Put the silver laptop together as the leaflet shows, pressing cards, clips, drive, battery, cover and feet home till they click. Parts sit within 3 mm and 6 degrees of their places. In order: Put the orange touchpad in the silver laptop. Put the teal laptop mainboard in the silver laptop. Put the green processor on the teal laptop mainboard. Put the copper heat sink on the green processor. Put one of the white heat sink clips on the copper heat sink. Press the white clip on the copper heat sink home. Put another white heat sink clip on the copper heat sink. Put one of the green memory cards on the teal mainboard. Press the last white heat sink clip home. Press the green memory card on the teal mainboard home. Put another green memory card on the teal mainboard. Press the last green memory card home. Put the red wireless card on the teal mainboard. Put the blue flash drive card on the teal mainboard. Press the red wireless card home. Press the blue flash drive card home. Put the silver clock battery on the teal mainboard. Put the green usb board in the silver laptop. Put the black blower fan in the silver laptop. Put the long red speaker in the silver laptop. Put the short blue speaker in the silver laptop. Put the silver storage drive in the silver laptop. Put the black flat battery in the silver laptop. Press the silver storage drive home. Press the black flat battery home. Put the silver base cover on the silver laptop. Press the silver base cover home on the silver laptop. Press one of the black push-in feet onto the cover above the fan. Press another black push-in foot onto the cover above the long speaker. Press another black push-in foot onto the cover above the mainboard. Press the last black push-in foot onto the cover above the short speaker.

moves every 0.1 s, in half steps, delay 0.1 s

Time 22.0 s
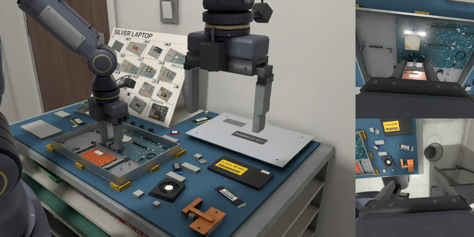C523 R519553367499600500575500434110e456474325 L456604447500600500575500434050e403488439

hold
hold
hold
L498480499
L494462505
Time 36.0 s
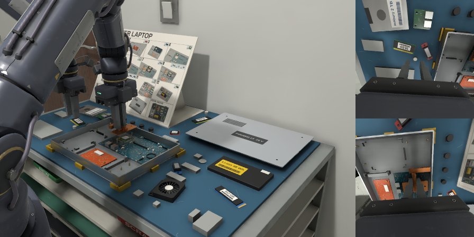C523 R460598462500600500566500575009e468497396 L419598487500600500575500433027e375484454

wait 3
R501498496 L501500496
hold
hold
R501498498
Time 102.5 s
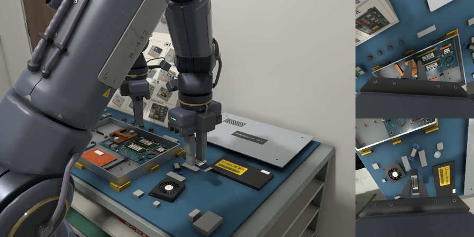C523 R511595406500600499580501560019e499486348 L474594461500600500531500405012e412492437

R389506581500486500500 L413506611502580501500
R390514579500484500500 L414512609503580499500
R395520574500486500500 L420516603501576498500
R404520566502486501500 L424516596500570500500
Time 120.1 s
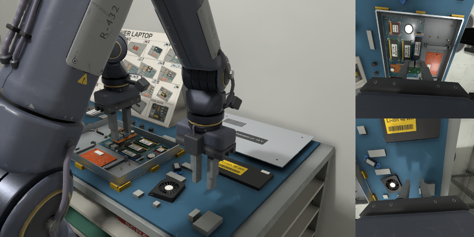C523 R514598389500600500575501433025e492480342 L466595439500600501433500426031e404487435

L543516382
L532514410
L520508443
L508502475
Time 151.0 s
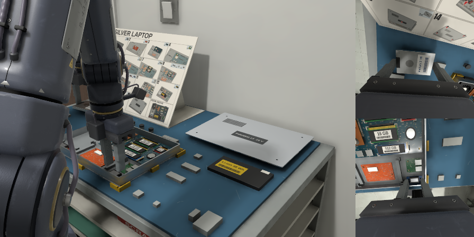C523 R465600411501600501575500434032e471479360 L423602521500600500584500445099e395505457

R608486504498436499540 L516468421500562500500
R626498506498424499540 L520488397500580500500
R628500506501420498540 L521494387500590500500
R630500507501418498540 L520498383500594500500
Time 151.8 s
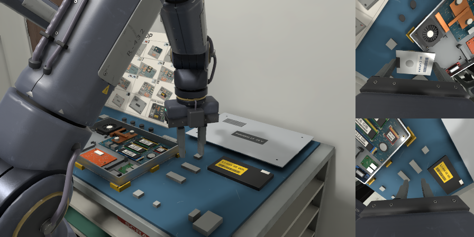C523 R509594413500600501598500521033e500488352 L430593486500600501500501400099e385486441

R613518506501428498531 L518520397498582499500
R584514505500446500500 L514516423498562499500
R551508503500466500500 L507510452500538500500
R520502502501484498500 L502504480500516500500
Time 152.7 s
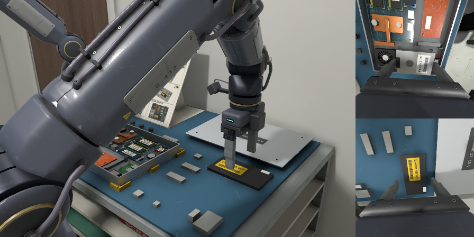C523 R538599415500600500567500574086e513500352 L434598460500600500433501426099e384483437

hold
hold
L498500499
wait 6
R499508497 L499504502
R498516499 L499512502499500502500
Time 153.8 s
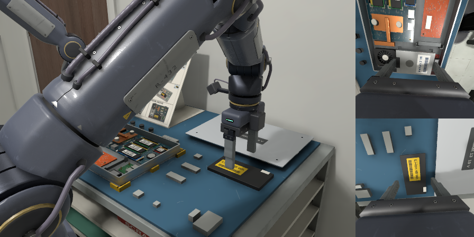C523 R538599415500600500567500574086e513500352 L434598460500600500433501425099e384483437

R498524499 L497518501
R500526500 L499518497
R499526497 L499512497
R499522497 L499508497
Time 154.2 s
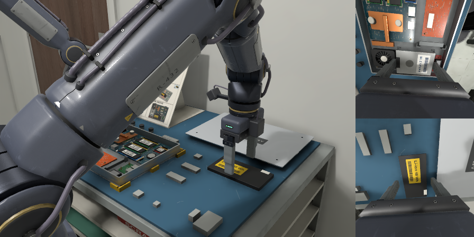C523 R538603415500600500567500574086e514502353 L434602461499600500433500425099e386485439

R498514499
R500508500
hold
hold
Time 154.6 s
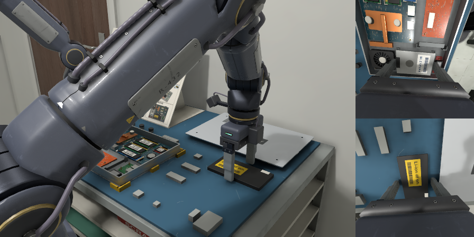C523 R538607415500600500567500574086e515504354 L434603460499600500433500425099e386486440

hold
R499498497500498500482 L500498500500500500510
L500498500500500500506
R498498499500500500500 L499498497
hold
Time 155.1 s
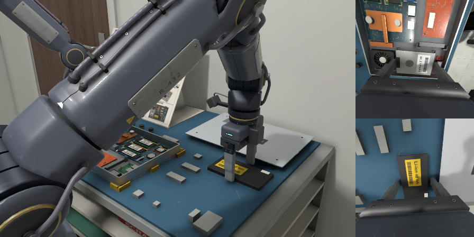C523 R538607415500600500566500575084e515504354 L434603461499600500433500425100e386486440

L499496497
hold
R499498497500500500495 L500496500
L499496497501500498460
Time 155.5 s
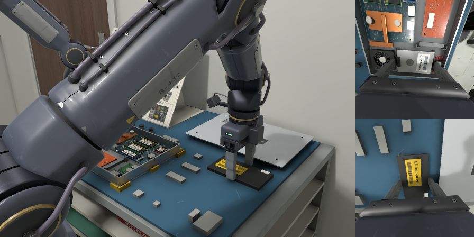C523 R538607415500600500567500575072e515504354 L434603460499600500433500425105e386485440

L499498497501500498460
L499498497500500500473
hold
L498500499
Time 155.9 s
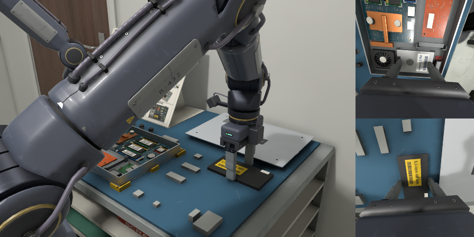C523 R538607415500600500567500575071e515504354 L434602460500600500433500425069e386485439

L499506497
L499510497
hold
L498502499
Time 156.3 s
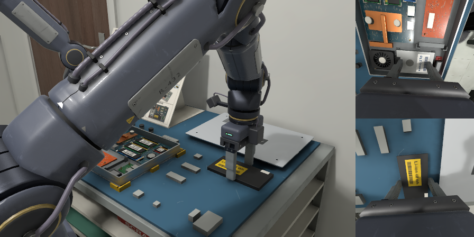C523 R538607415500600500567500575071e515504354 L434603460500600500433500425064e387486440

hold
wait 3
L498508499
L498516499
L498522499
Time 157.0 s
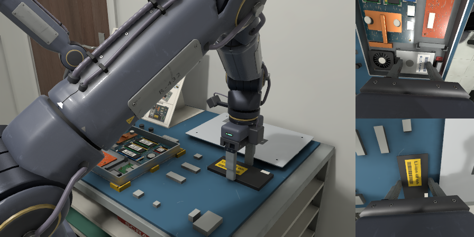C523 R538607415500600500567500575071e515504354 L434604460500600500433500425064e387486440

L498528499
hold
hold
L498514499
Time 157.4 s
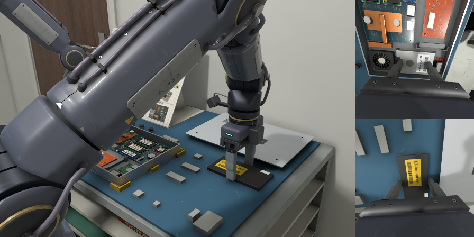C523 R538607415500600500567500575071e515504355 L434604460500600500433500425064e387486441

L498504499
L498500499
hold
hold
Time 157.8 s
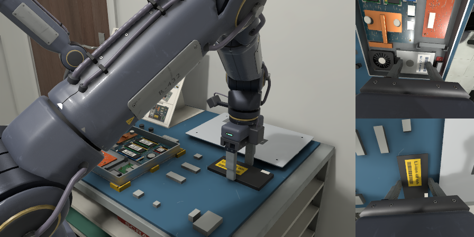C523 R538607415500600500567500575071e515504354 L434604460500600500433500425064e387486440

R498480499 L499488497
R496460499 L496476499
R487434502 L490466505
R472428504 L481466513
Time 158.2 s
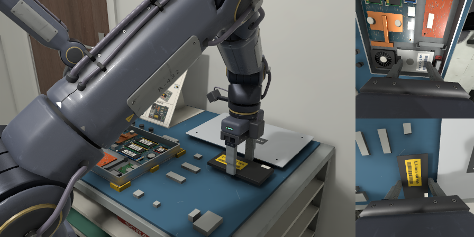C523 R538602415500600500567500575071e514502353 L434601461500600500433500426064e386485439

R436446511 L468478530
R400474519 L456492539
R375492524 L457502537
R364496527 L469504526
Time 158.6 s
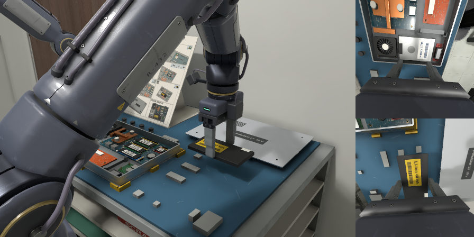C523 R523593418500600500567500575071e508495352 L427597467500600500433500425064e380484438

R364498525 L486502510
R366500525
R366502525
R366504525
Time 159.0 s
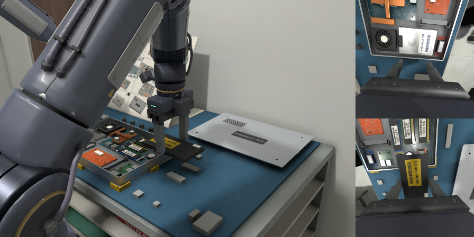C523 R495593424501600499567500574071e498491359 L425598469500600500433500425064e378484438

R362508526
R364512527
R369516524501498503500
R378516523
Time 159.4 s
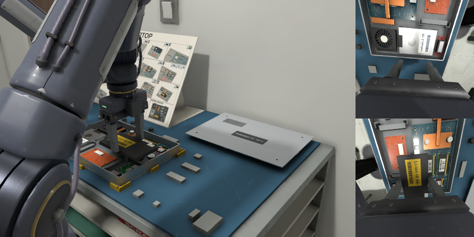C523 R467596430501600499567500575071e487490369 L424598469500600500433500425064e378484438

R411512516
R443508509
R476502503
R492498500 L501498498
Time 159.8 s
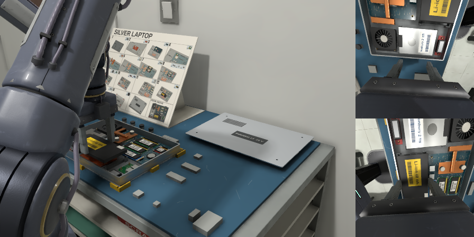C523 R450599434500600500566500575071e477492377 L424598470500600500433500425064e378484438

hold
hold
hold
hold
hold
L501498496
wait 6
R501504496494502505500
R502510494489502509500
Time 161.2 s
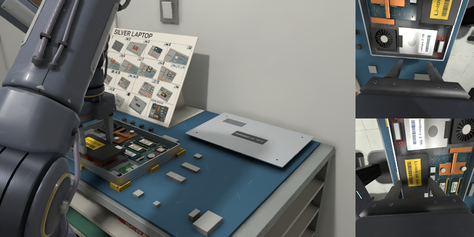C523 R450598434500600500566500575071e477493377 L425598469500600500433500425064e378484438

R501516496
R499516497
R499510496
R499506496
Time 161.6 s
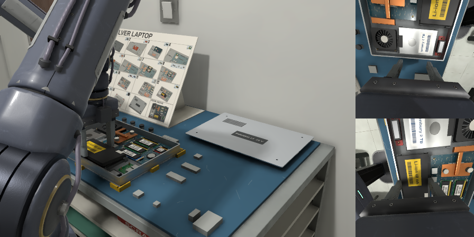C523 R450602434495600495567507574071e479496380 L425598470500600500433500425064e378484438

hold
hold
hold
R501502496497500501510
R501500496497500501505
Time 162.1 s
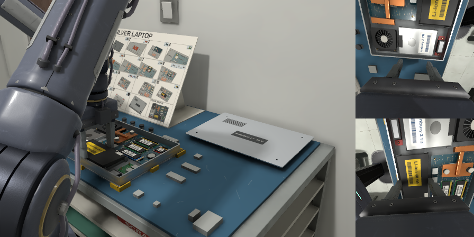C523 R450602434496600496567506574071e478496380 L425598469500600500433500425064e378484438

hold
hold
R499496497
R499492497502500501500
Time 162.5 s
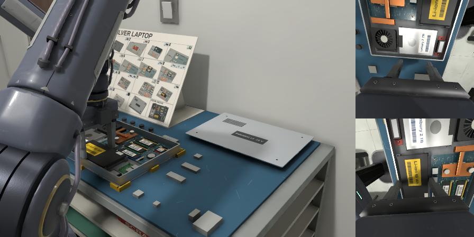C523 R450602434496600495567507574076e479496380 L425598470500600500433500425064e378484438

R499492497506500495500
R499496497509500490500
R499496497509500492500
hold
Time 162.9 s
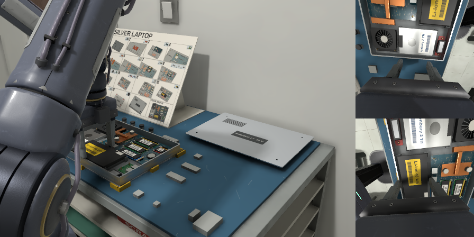C523 R450601434498600497567504574076e477494379 L425598469500600500433500425064e378484438

hold
R501500498500500500464
hold
hold
hold
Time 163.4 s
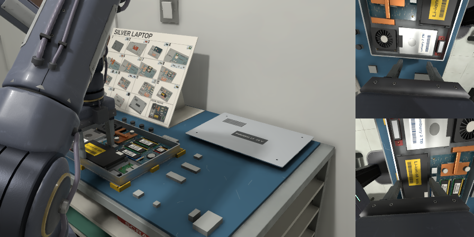C523 R450601434500600500567500574076e476493378 L425598470500600500433500425064e378484438

hold
hold
hold
hold
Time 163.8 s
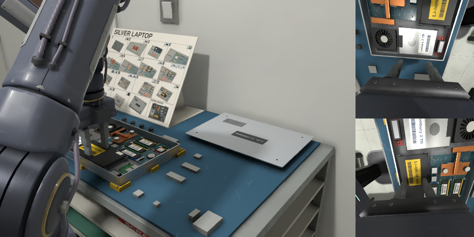C523 R449601434500600500567500574040e476493378 L425598469500600500433500425064e378484438

hold
R501504498
R501508498
R501508498
hold
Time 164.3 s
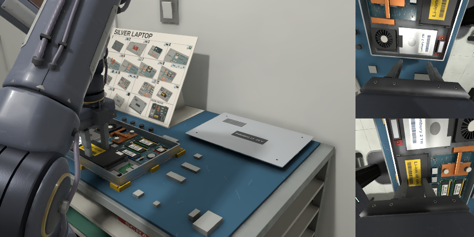C523 R450602434500600500567500574040e476494379 L425598469500600500433500425064e378484438

hold
R501510498
R501518498
R501524498
R501528498
hold
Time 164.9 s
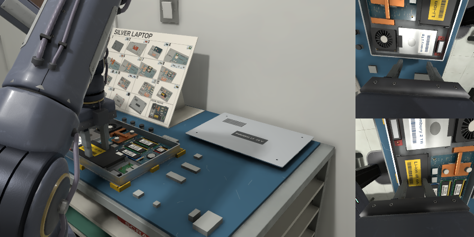C523 R449602434500600500567500574040e476494379 L425598469500600500433500425064e379484438

R501526496
R501516496
R501504496e506504500
R501502496
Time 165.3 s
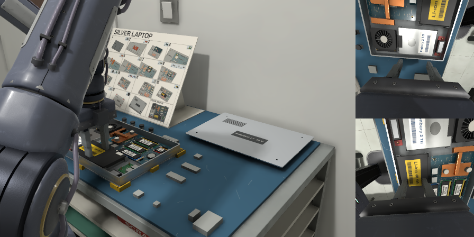C523 R449602434500600499567500574040e476494379 L425598469500600500433500425064e379484439

hold
hold
hold
R501484496 L516492497500500500506
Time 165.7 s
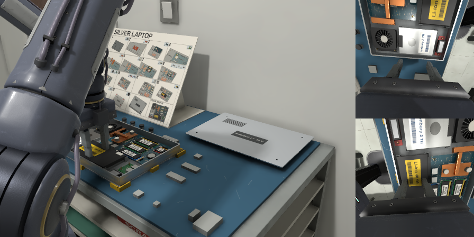C523 R449602434500600500567500574040e477495379 L425598470500600500433500425064e378484438

R508466496 L538484499
R535456496 L575480500
R568460492 L604480501
R602474488 L625486501
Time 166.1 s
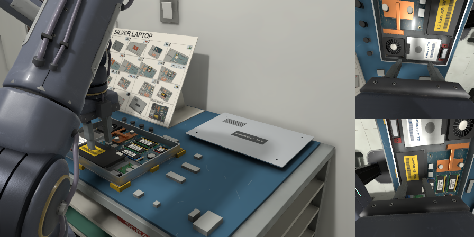C523 R454596433500600500567500575040e479492376 L435595470500600500433500425070e382485439

R624490486500500500529 L631494503
R637498484 L635498504
R636500486 L630500505
R634498485 L628500506
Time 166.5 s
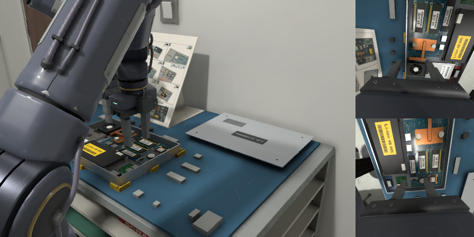C523 R479594431500600500567500574055e490491368 L462594471499600500433499425070e399492444

R636498486 L630504507
R638498487 L631508510
R638500487 L631512511
R624502486 L615512513
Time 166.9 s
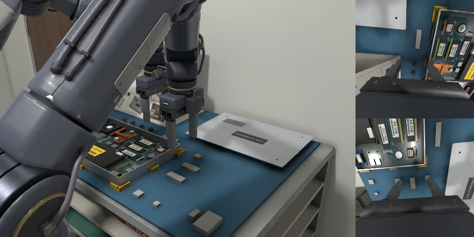C523 R508594428500600500567500575069e501494361 L489595473499600499433499425070e420505445

R611502486 L600510515
R611504486 L579506516
R623506488 L553506517
R636508488 L531502514
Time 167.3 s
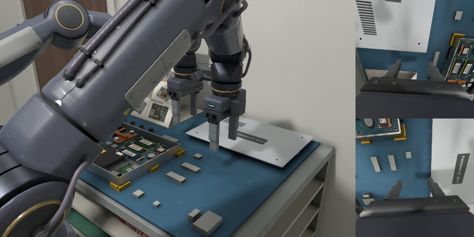C523 R533595425499600500567501575069e510500358 L509597475499600499433499425070e438524442

R636510488
R632510487
R629510488 L496498501
R604508490
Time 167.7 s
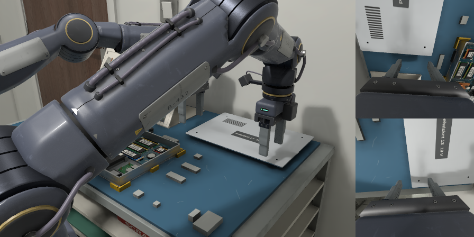C523 R561597423499600500567501574069e519513359 L512598477500600500433500425070e443531440

R569504492
R537500497
R513498500
hold
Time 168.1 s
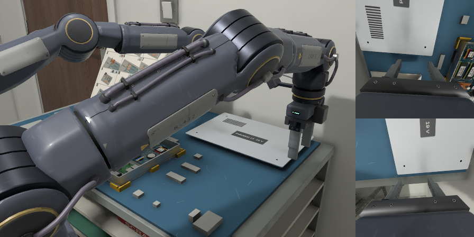C523 R574598421499600500567501575069e523525363 L512598477500600500433500425070e442531440

hold
R496498499
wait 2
L492498498
hold
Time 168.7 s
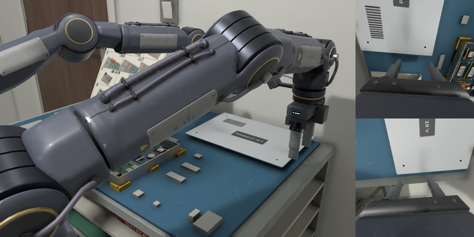C523 R575598421500600500567500574069e523526363 L512598477500600500433500425070e443531440

L494498500
hold
hold
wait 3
R496506499 L499506496
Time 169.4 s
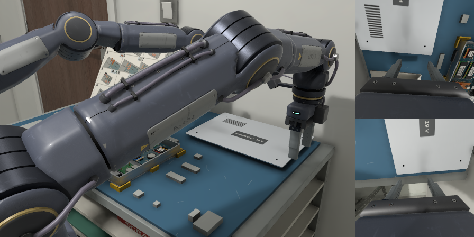C523 R575598421500600500567500574069e523525363 L511598477500600500433500425070e442530441

R494514498 L500514494
R492520498499500497500 L500520494
R492518498 L499520496
R492518498 L499520497
